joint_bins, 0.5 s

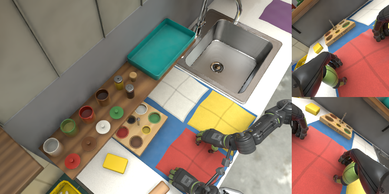R joints 49 41 -66 126 26 -87 74, 437 -107 16, 3 9 -100, 100 -1 3, 45, tips 15 16 125, 21 76 125, 4 76 125, -12 76 122, -28 78 109. L joints 91 34 -113 122 37 -71 105, 441 72 15, 3 -8 -100, -100 2 -3, 41, tips 15 -18 124, 21 -74 125, 4 -74 125, -13 -74 122, -28 -76 109. Torso joints 466. Base. Camera 471 293 1038, 29 -38 -88, -79 -61 0

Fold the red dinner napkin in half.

128 128 128 127 129 129 127 75 129 132 128 128 128 128 128 128 127 128 128 128 128 128 128 128 128 128 128 128 128 128 65 128 125 128 128 128 128 128 128 128 128 128 128 128 128 128 128 128 128 128
